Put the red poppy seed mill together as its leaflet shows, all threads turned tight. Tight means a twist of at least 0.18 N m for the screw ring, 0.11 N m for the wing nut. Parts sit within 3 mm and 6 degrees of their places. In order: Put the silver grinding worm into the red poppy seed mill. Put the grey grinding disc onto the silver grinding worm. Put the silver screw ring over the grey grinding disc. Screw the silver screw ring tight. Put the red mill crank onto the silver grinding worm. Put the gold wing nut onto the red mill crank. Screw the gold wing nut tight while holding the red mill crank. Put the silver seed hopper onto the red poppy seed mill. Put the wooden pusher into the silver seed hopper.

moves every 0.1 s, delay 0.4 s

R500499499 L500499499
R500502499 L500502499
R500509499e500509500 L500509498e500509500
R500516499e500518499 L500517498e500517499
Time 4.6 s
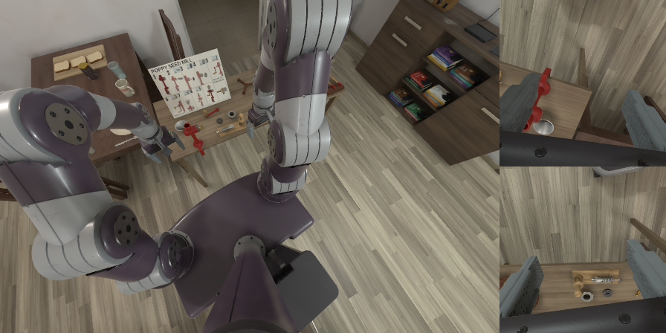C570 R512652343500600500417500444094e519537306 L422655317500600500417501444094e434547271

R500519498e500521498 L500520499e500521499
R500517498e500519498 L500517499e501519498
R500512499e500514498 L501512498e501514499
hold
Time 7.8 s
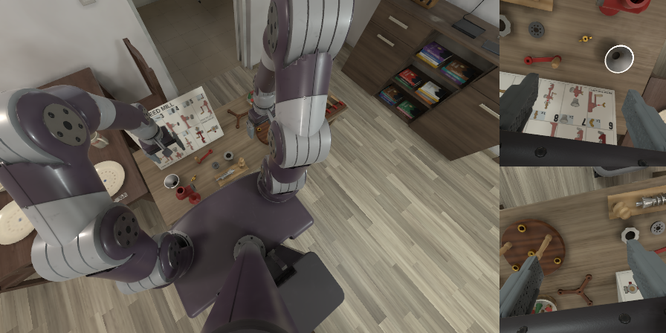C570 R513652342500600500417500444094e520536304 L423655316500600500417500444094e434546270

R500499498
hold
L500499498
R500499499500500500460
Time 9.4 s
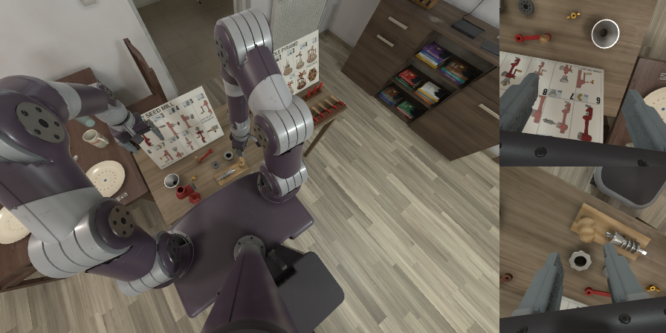C570 R491683332501600499474499403046e499554322 L405643322501600500417501445094e427546270

R494537495501471501500
R498524497501482501500
R500513498500490501500
R500505499500496501500
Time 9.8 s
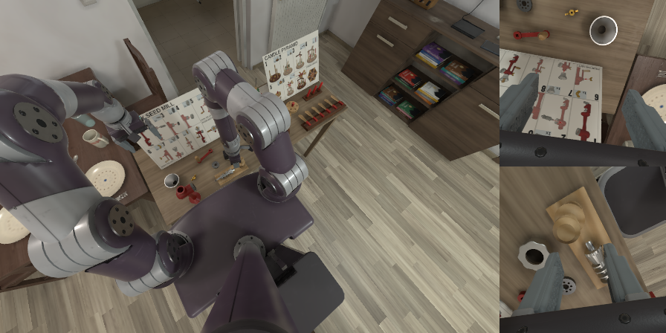C570 R482706327501600499533499406046e482576328 L404642323501600501417501444094e427546270

hold
hold
hold
hold
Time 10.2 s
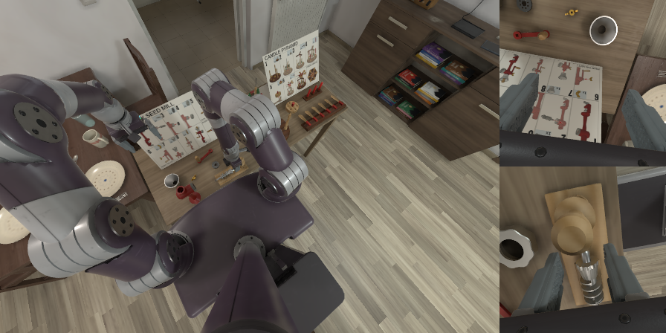C570 R480715326500600499556499417046e477588330 L404642322501600500417501444094e427546270

R501499499
R501498498 L501498498
hold
L501499499
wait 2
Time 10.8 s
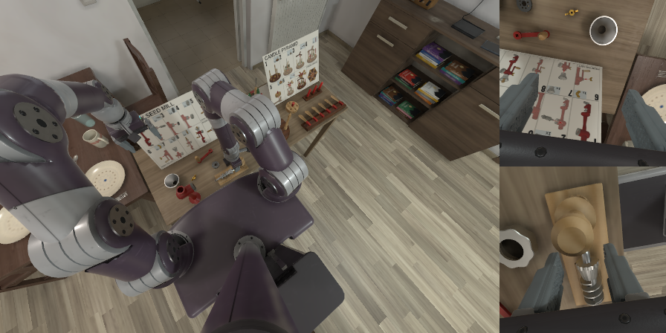C570 R480715326500600500555500417046e477589330 L404642322501600500417501444094e427546270

R499508498501500500478
R497516496501501500500
R498521496
R499521498
R499517498
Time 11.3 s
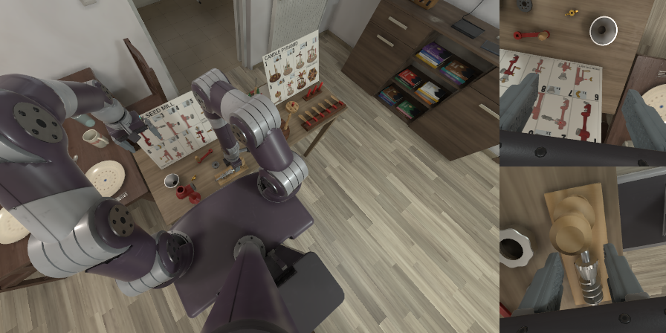C570 R480715326500600500555500417044e477589330 L404642322501600500417501444094e427546270

R498510498
R499504498
hold
hold
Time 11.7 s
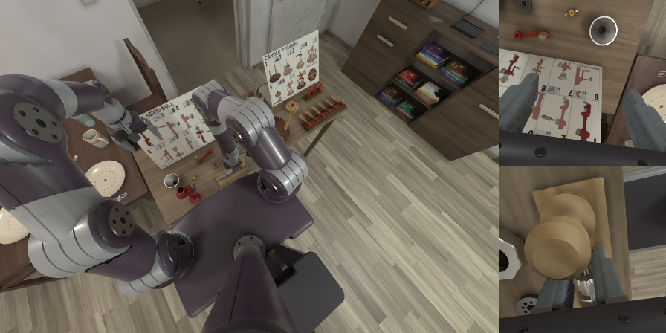C570 R479725325500600500555500416024e475597330 L404642322501600500417501444094e427546270

R500499499500500500476
hold
hold
hold
